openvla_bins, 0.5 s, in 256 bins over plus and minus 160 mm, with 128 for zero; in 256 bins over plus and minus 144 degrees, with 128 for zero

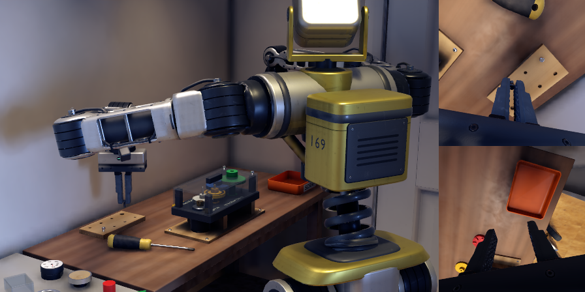R 164 -53 1970, 0 97 23, 99 3 -11, 46. L -233 128 1653, 1 97 23, -100 0 2, 8. Base. Camera 600, 0 -97 -24

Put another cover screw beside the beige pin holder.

129 127 131 128 129 128 106 109 156 135 128 146 132 0 128 128 128
